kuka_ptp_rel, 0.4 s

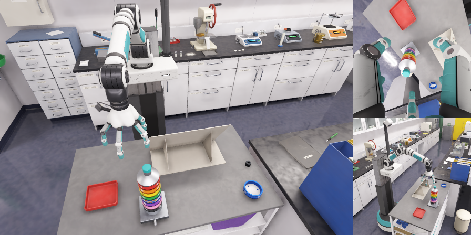R joints 11 43 63 0 72 -101, 727 -124 411, 3 -1 -100, 0 100 -1, 145, tips 0 -81 146, 77 -25 146, 47 65 147, -47 65 147, -77 -25 147. Torso joints 837. Base. Camera 1279 -68 943, -75 18 -64, 24 97 -1

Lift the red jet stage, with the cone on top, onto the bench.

PTP_REL {A1 -3.96, A2 14.30, A3 -19.54, A4 -0.17, A5 5.20, A6 4.01}
GRIP(145.3)
